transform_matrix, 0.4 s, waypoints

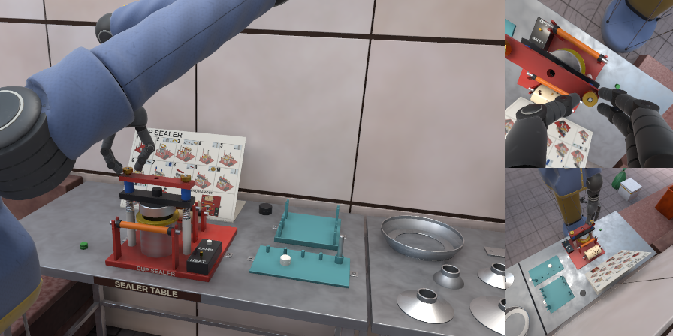R 600 -125 265, 0 0 -100, -47 89 0, 30, tips 0 -27 177, 15 25 178, -15 26 178. Base. Camera -452 -700 659, 93 20 -32, 22 -97 4
matrix: -0.885 -0.465 -0.002 0.600 -0.465 0.885 0.002 -0.125 0.001 0.002 -1.000 0.265; gripper: 0.030; thumb: 0.000 -0.027 0.177; index: 0.015 0.025 0.178; middle: -0.015 0.026 0.178
base: 0.000 0.000 0.000

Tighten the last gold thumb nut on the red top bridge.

matrix: -0.324 -0.946 0.001 0.601 -0.946 0.324 0.001 -0.123 -0.002 -0.001 -1.000 0.266; thumb: 0.000 -0.028 0.177
